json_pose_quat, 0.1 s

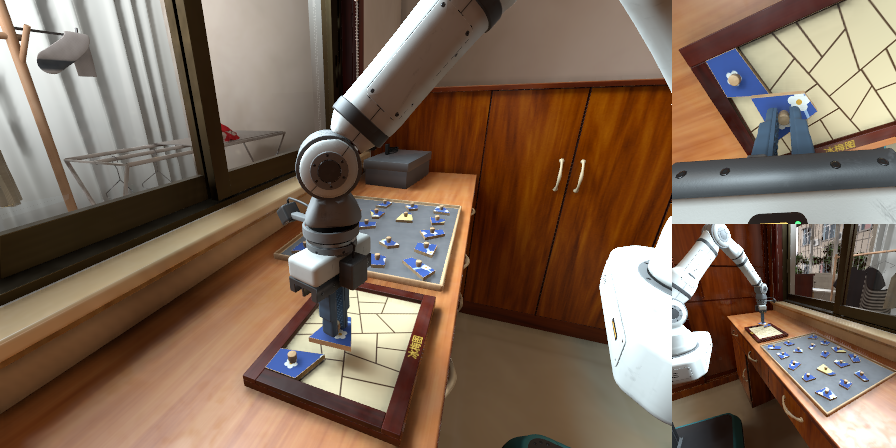R 500 334 74, 0 -1 -100, -11 -99 1, 11. Camera 289 633 369, 53 -76 -37, -83 -56 -3
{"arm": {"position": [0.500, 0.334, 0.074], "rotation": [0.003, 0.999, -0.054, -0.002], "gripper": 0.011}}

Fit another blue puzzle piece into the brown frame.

{"arm": {"position": [0.492, 0.371, 0.067], "rotation": [0.003, 0.997, -0.080, -0.007], "gripper": 0.000}}
